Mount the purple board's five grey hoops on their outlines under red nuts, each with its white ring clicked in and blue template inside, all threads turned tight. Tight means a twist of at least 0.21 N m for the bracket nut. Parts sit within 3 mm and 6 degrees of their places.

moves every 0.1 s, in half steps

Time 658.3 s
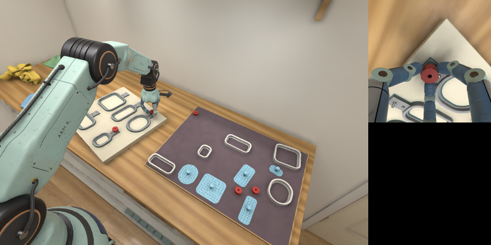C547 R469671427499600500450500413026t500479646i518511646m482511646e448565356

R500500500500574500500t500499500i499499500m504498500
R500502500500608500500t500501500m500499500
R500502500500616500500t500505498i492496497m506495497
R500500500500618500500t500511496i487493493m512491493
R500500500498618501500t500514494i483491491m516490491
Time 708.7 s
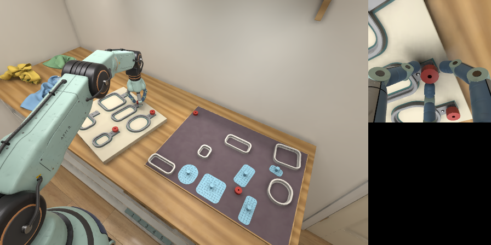C547 R448671446499600500600501497034t500475646i522513647m478513646e436584364

R500500500500386500500
R500500500500386500500
R500500500501384502500
R500500500501384502500
R500500500500386500500
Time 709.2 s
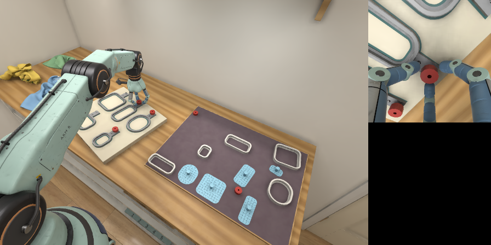C547 R448671446499600500548500588034t500475646i522513647m478513646e436584364

R500500500502386499500
R500500500502384499500
R500500500500384500500
R500500500500384500500
R500500500500386500500
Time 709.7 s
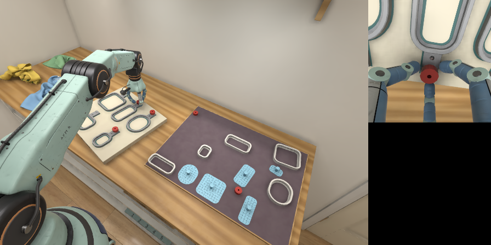C547 R448671446499600500444499583034t500475646i522513647m478513646e436584364

R500500500500384500500
R500500500500386500500
R500500500502386499500
R500500500502386499500
R500500500500386500500
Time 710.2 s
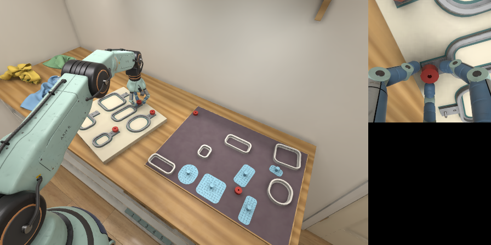C547 R448671446500600500401500489034t500475646i522513647m478513646e436584364

R500500500500384500500t500505500i495497500m504498500
R500500500500386500500
R500500500500394500500t500505500
R500500500501434502500t500505500i495497500m504498500
R500500500501484502500t500505500i495497500m504498500
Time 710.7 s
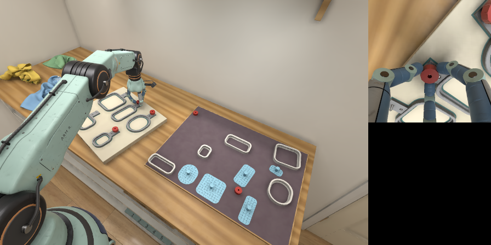C547 R448671446499600500451500413025t500480647i518510647m482511647e436584364

R500500500500544500500t500499500i500499500m504498500
R500500500499590498500t500506497i492495495m507496496
R500502500499610498500t500513493i483491490m515490491
R500502500500612500500t500519491i477488486m520486487
R500500500500614500500i478489487
